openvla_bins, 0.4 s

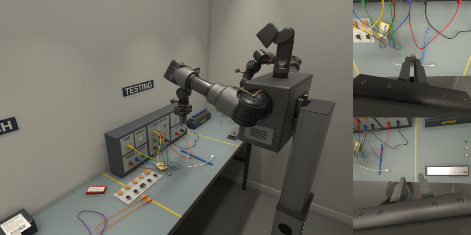R 443 -180 1490, -39 81 44, 39 -29 87, 30. L 39 38 1322, -2 91 41, 75 -25 61, 11. Base. Camera 807, -2 -93 -37

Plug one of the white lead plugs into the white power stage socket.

128 128 128 128 128 128 69 96 138 158 163 93 149 0 128 128 128
